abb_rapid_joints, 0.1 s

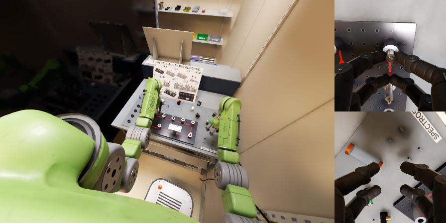R joints -10 4 50 58 122 146 -8, 543 -115 99, 0 0 -100, -77 64 0, 28, tips 18 -22 147, 18 22 147, -18 22 146, -18 -22 146. L joints 13 6 49 53 128 138 -60, 549 303 82, 0 0 -100, 100 9 0, 10, tips 18 13 146, 18 -12 146, -18 -7 144, -18 7 144. Torso joints 782. Base. Camera 103 30 761, 56 24 -80, 39 -92 0
T_ROB_R: MoveAbsJ [-10.1,4.3,49.8,57.9,121.6,145.9,-8.4], vmax, fine, tool0;
T_ROB_R: g_MoveTo 27.5;
T_ROB_R: Set_thumb [18.5,-21.6,146.6];
T_ROB_R: Set_index [18.4,21.9,147.1];
T_ROB_R: Set_middle [-18.4,21.9,146.4];
T_ROB_R: Set_ring [-18.4,-21.8,146.4];
T_ROB_L: MoveAbsJ [12.8,6.1,49.3,52.6,127.5,138.1,-60.4], vmax, fine, tool0;
T_ROB_L: g_MoveTo 9.7;
T_ROB_L: Set_thumb [18.2,13.3,146.1];
T_ROB_L: Set_index [18.4,-12.4,146.3];
T_ROB_L: Set_middle [-18.4,-6.7,144.2];
T_ROB_L: Set_ring [-18.4,6.6,144.2];
Set_torso [782.1];
Set_base [0.0,0.0,0.0];

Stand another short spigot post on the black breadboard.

T_ROB_R: MoveAbsJ [-10.1,4.4,50.1,57.6,121.2,146.3,-8.7], vmax, fine, tool0;
T_ROB_R: g_MoveTo 27.6;
T_ROB_R: Set_thumb [18.5,-21.7,146.6];
T_ROB_R: Set_index [18.4,22.0,147.0];
T_ROB_R: Set_middle [-18.4,21.5,146.5];
T_ROB_R: Set_ring [-18.4,-21.5,146.5];
T_ROB_L: MoveAbsJ [12.8,6.1,49.4,52.5,127.5,138.2,-60.5], vmax, fine, tool0;
T_ROB_L: g_MoveTo 12.0;
T_ROB_L: Set_thumb [18.2,14.1,146.0];
T_ROB_L: Set_index [18.4,-14.5,146.2];
T_ROB_L: Set_middle [-18.4,-8.7,144.1];
T_ROB_L: Set_ring [-18.4,8.7,144.1];
